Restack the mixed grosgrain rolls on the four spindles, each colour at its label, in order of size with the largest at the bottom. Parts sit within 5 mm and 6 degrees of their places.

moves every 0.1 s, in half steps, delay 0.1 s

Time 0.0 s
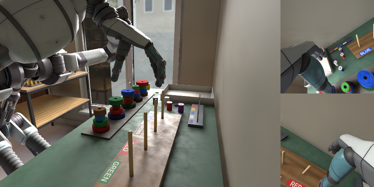C516 R497528381500600500594500467119t521486652i530630654m506630655e391526327 L496523526500600500406500533119t521514652i530370654m506370654e439530627

hold
B499498500
B498495500
B496489500
B493483500
B490476500
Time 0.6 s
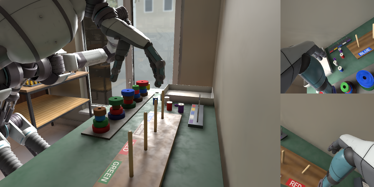C516 R495528379500600500594500467119t521486652i530630654m506630655e388526324 L495523524500600500406500533119t521514652i530370654m506370654e436530624

B488472500
B487468499
B486465499
B485462500
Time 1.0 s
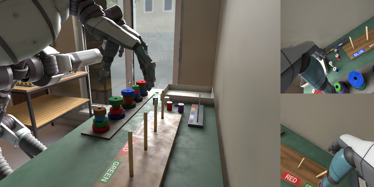C516 R486528369500600500594500466119t521486652i530630654m506630655e379526314 L486523515500600500406500533119t521514652i530370654m506370654e428530613

B484461500
B484461500
B484461499
B485462500
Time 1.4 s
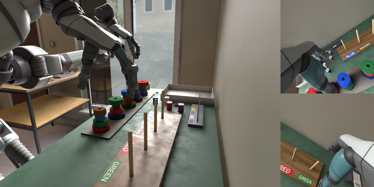C516 R475528356500600500594500466119t521486652i530630654m506630655e368526301 L475523502500600500406500533119t521514652i530370654m506370654e417529601

B485464500
B487468500
B489472500
B491477500
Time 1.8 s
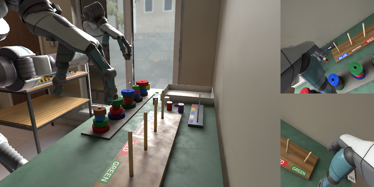C516 R465528345500600500594500466119t521486652i530630654m506630655e358526290 L465523490500600500406500533119t521514652i530370654m506370654e407529590

B492482500
B495488499
hold
hold
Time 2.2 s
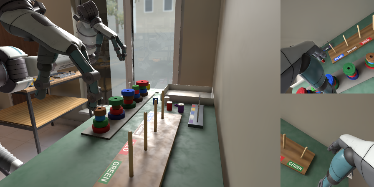C516 R460528339500600500594500466119t521486652i530630654m506630655e354526286 L460523485500600500406500533119t521514652i530370654m506370654e404529585

hold
hold
hold
hold
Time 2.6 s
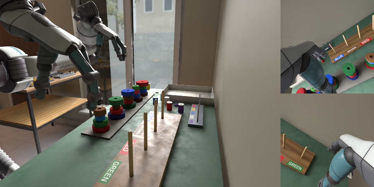C516 R461528340500600500594500466119t521486652i530630654m506630655e354526286 L461523485500600500406500533119t521514652i530370654m506370654e404530586

hold
hold
hold
R497480488 L510510519498498500500t500498501i500502501m500502500
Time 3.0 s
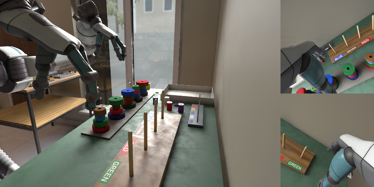C516 R461528339500600500594500466119t521486652i530630654m506630655e354526286 L460523485500600500406500533119t521514652i530370654m506370654e404530586

R491458475 L521520540496496501500t500497501m500501500
R485428458 L535534568492492501500t500490503i500506502m500504501
R482414452 L545542587488488502500t500499500i500501500m500502500
R484418454e488460500 L553550600486486502500
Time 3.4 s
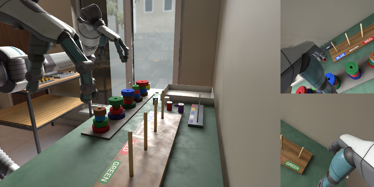C516 R459519334500600500594500466119t521486652i530630654m506630655e352522286 L465528494499600497404500530114t522508654i530374655m506372655e393532593

R490440465 L555550600488488502500
R495470480 L553552598488488502500
R499490492 L555550596488488502500
L555550598488486500500
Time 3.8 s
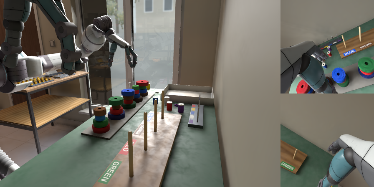C516 R456508328500600501594500466119t521486652i530630654m506630655e351518286 L476538513498599488402501521115t522511652i530378656m506373655e378533601

L555550598488486500500
L551550600488486500500
L553550598488488502500e465500512
L553552598488488502500e477506509
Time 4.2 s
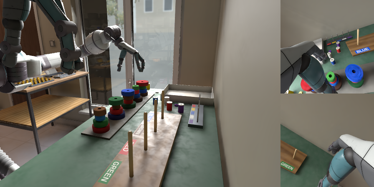C516 R456508328500600500594500466119t521486652i530630654m506630655e351518286 L487547532498598479401501512115t522511652i530378656m506373654e369533604

L555550596488486502500
L555550598490486499500
L550550594490488499500
L542542579492490499500
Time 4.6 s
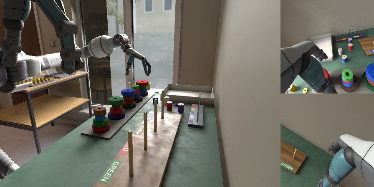C516 R456508328500600500594500466119t521486652i530630654m506630655e351518286 L498557551499596471400500504115t522511652i530378656m506373654e367533605

L531530556494492501500
L518516528498494500500
hold
hold
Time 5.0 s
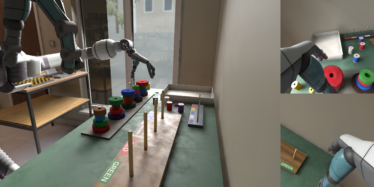C516 R456508328500600500594500466119t521486652i530630654m506630655e351518286 L504563561500594467400500499115t522511652i530378656m506373654e368534604

L498498498
hold
R500500500 L499508496t500493501i500497499m500503500
L498524484t500490501i500501499m500507500
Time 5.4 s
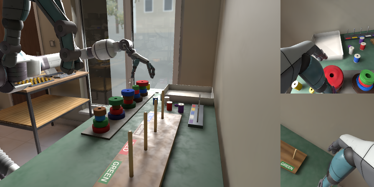C516 R456508328500600500594500466119t521486652i530630654m506630655e351518286 L504563561500595468400500499115t522511652i530378656m506373654e368533604

L495538480t500488501i500504499m500510500
L496542482t500489500i500504498m500511500
L497532490t499490500m500511500
L499520494t499491500i500503499m500511500
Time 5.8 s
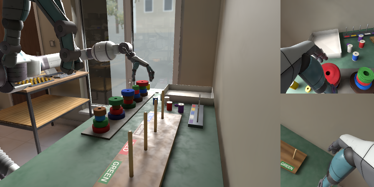C516 R456508328500600500594500466119t521486652i530630654m506630655e351518286 L503570558500595468400500499091t522496654i530384655m506385654e367533605

Lt500502500i500506500m500505500
Li500510500m500499500
Lt500498500i501500500m500501500
L500504500t500489500i500501500m500504500
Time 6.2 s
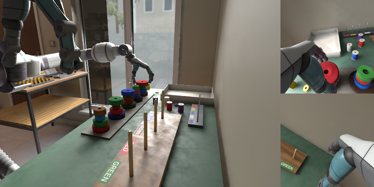C516 R456508328500600500594500466119t521486652i530630654m506630655e351518286 L503571557501595468400500499086t522496654i530391655m506388654e367533605

L500496500t500482500i500505501m500506500
L499484496t500482500i499509501m500507500
L501466480500502500500t500482499i500510500m500510499
L500448456500504500500
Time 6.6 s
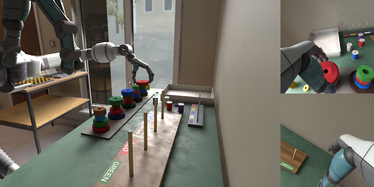C516 R456508328500600500594500466119t521486652i530630654m506630655e351518286 L503570557500595468400500499083t522492654i530390655m506388655e367533605

L501444427500506500500
L502458401500508500500
L503474385500510500500
L503482381500510500500
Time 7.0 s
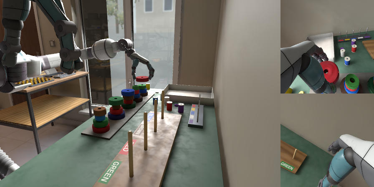C516 R456508328500600500594500466119t521486652i530630654m506630655e351518286 L503560538499595468400500504082t522492653i530391655m506389654e375534602

L503484381500508500500
L503486381498508500500
L501486381498510500500
L501486381500510500500e566508467
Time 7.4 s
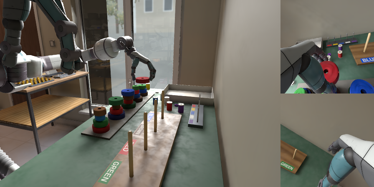C516 R456508328500600500594500466119t521486652i530630654m506630655e351518286 L503557517497595468400500509082t522492653i530391655m506389654e387537597

L503486381500510500500e566504465
L503486381500510500500e569502459
L503486381498510500500e571504455
L503486381498510500500
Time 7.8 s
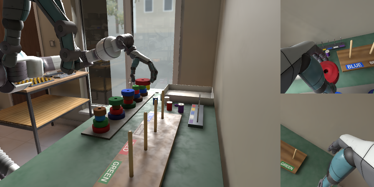C516 R456508328500600500594500466119t521486652i530630654m506630655e351518286 L503555494495595468401500516082t522492653i530391655m506389654e400538588

L501486381500510500500
L501486381500510498500
L503486381500508498500e573502436
L503486381500508500500e570494433
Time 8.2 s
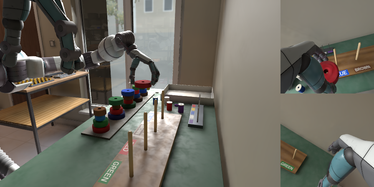C516 R456508328500600500594500466119t521486652i530630654m506630655e351518286 L503552470493595468403500523082t522492653i530391655m506389654e415539577

L503486381500510500500e570494429
L503484381500510500500e565496427
L501490381500510500500e563498423
L503484379498508498500e560492418
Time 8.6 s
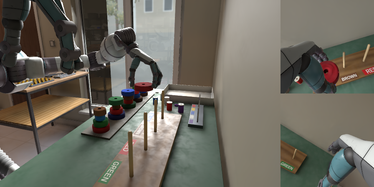C516 R456508328500600500594500466119t521486652i530630654m506630655e351518286 L503549446490595469404500529082t522492653i530391655m506389654e428538561

L501490381498508498500e556494416
L501494381500508498500e553494413
L501498381500510500500e551496409
L503500381500510500500e547496407
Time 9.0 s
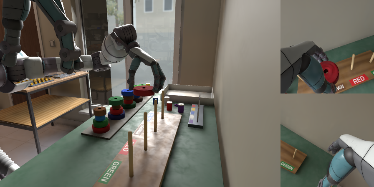C516 R456508328500600500594500466119t521486652i530630654m506630655e351518286 L504548422489595470406500535082t522492653i530391655m506389654e439536543

L503502381500510500500e542496406
L503502381500508498500e538496402
L501504393498508498500e531498411
L500506417498506498500e520500435
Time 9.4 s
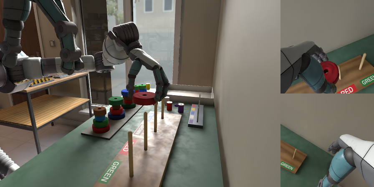C516 R456508328500600500594500466119t521486652i530630654m506630655e351517286 L504548398486595471409499541082t522492653i530391655m506389654e447535524

L502508449
hold
hold
hold
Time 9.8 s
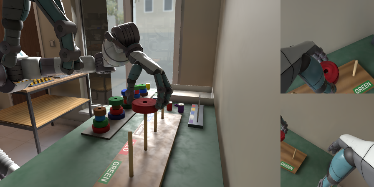C516 R456508328500600500594500466119t521486652i530630654m506630655e351518286 L504549389486595471410500543082t522492653i530391655m506389654e448535519

hold
L502508500
L504518499
L504526501
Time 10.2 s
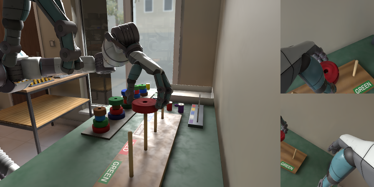C516 R456508328500600500594500466119t521486652i530630654m506630655e351518286 L504550389486594470410500543082t522492653i530391655m506389654e448536519

L502530502
L500542500
L498556498
L500580500e496534513
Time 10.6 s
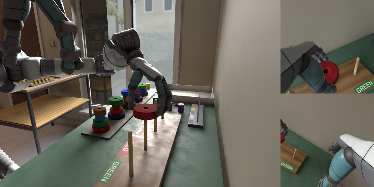C516 R456508328500600500594500466119t521486652i530630654m506630655e351518286 L504557389486594470410500543082t522492653i530391655m506389654e448541520

L500596500e494542515
L500606500e494546513
L500602500e493546511
L500584502
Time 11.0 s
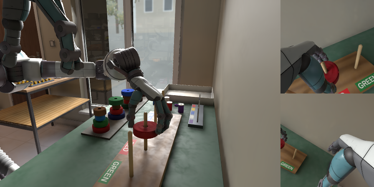C516 R456508328500600500594500466119t521486652i530630654m506630655e351518286 L504576389486595471410500543082t522492653i530391655m506389654e447549522

L500558500
L498534500
L498520500
L500510500
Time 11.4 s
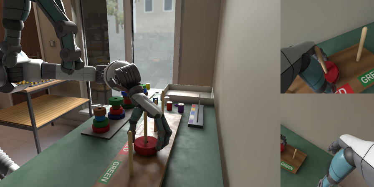C516 R456508328500600500594500466119t521486652i530630654m506630655e351518286 L504587389486595470410500543082t522492653i530391655m506389654e446554523

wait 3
L500502500t499491500i500504500m500504500
L500500500t499500500i500500501m500501500
Lt500501500i500499500m500499500
hold
Lt501500500i500499500m500499500
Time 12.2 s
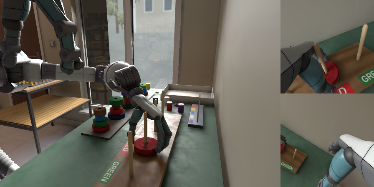C516 R456508328500600500594500466119t521486652i530630654m506630655e351518286 L504588389486595470410500543086t522494653i530389655m506387654e446554523

L498496500t500501500i500499500m500499500
L497476504t500505500i500495500m500495500
L495450509502500500500t500510500i500492500m500490500
L490416519t500511500i500490500m500490500e502452512
L485394528504498499500t500507500i500494500m500495500
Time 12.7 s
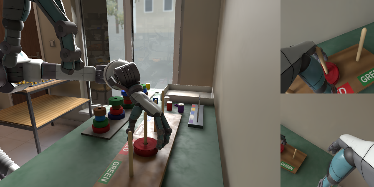C516 R456508328500600500594500466119t521486652i530630654m506630655e351518286 L504581390486595471410500543100t522502653i530382655m505380654e446550524

L484380536504496499500
L481386541506496499500m500501500
L477412553508496497500e488450536
L468442567510496497500
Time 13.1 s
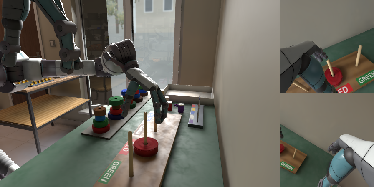C516 R456508328500600500594500466119t521486652i530630654m506630655e351518286 L500559398488596473409500540108t522506653i530378655m505377654e445539529

L459476588512496497500
L451500603512494498500
L448518612514492498500
L448522611514492496500e449496593
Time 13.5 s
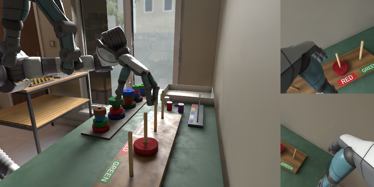C516 R456508328500600500594500466119t521486652i530630654m506630655e351518286 L492555416492598480407500537108t522506653i530378655m505378654e438537545

L447520610514492496500e447490587
L447518610514492498500
L447520610514492498500
L447520610516494498500
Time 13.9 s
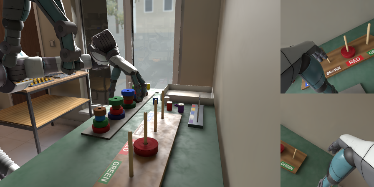C516 R456508328500600500594500466119t521486652i530630654m506630655e351518286 L482558438496599488405500531108t522506653i530378655m505378654e427536563

L447520610516494496500
L449520607514492496500
L457518588512494498500
L468512565510496501500
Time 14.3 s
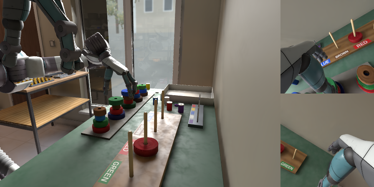C516 R456508328500600500594500466119t521486652i530630654m506630655e351518286 L472562460500600497404501526108t522506653i530378655m505378654e413536578

L484506534506498501500e476492519
hold
hold
hold
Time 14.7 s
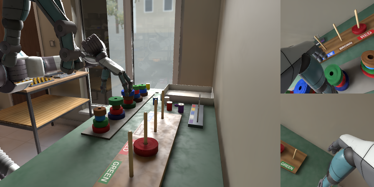C516 R456508328500600500594500466119t521486652i530630654m506630655e351518286 L469563466500600500403500525108t522506653i530378655m505378654e410536581

hold
L499518496t500497500i500502500m500504500
L499534490t500493500i500506500m500507500
L499546490t500490500i500508500m500510500
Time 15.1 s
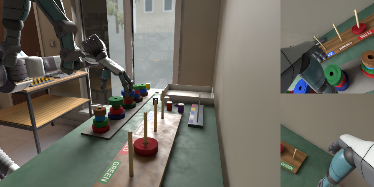C516 R456508328500600500594500466119t521486652i530630654m506630655e351518286 L469565466500600500403500525105t522505653i530379655m505380654e410537581

L501540492t499489500i500510499m500511500
L499528496t499489500i500510499m500511500
L500514498t500489500i500510500m500511500
L500504500t500490500i500506500m500505500
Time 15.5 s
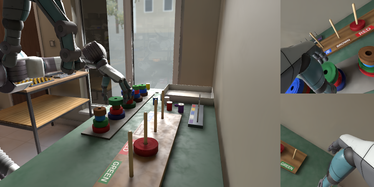C516 R456508328500600500594500466119t521486652i530630654m506630655e351518286 L469572465500600500403500525078t521491653i530392654m506393654e411538580

Lt500502500i500506500m500505500
Lt500502500i500501500m500501500
L500500500t500495500i500504500m500503500
L498490498t501485500i500507500m500503500
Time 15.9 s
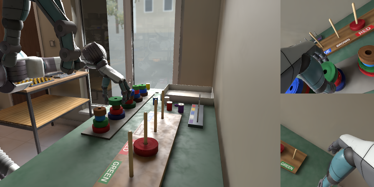C516 R456508328500600500594500466119t521486652i530630654m506630655e351518286 L469573465500600500403500525073t521491653i530398655m505397655e410538581

L497478492t501481498i500510499m500505499
L491460475500502500500t501483499
L484448454500504500500t500482498i499512499m501508499e538478465
L476454424500508500500m501509499
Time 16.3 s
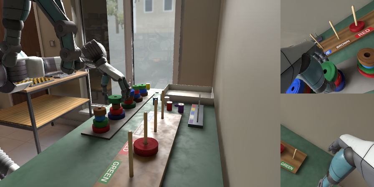C516 R456508328500600500594500466119t521486652i530630654m506630655e351518286 L468567462500600500403500526069t522487653i530398654m505397654e414536577

L470470403500510500500
L464488392500512500500m500508499
L464494390500512500500e570490416
L462498390500512500500e567490411
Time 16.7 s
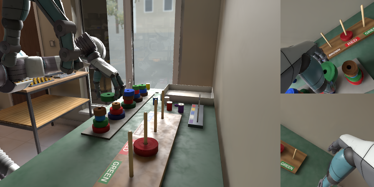C516 R456508328500600500594500466119t521486652i530630654m506630655e351518286 L462562443500600500405500533069t521487653i530399654m505397655e428534561

L462498390500512500500e563486407
L462500390500512500500
L464502392500512500500
L462518394500512500500
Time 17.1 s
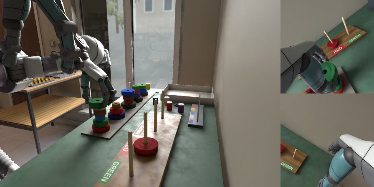C516 R456508328500600500594500466119t521486652i530630654m506630655e351518286 L454562421500600500408500540069t521487653i530399654m505397655e440533541

L465530398498512500500e540508404
L465544402498512500500e535516407
L468550403498510500500e531520407
L468556403498510500500e527528408
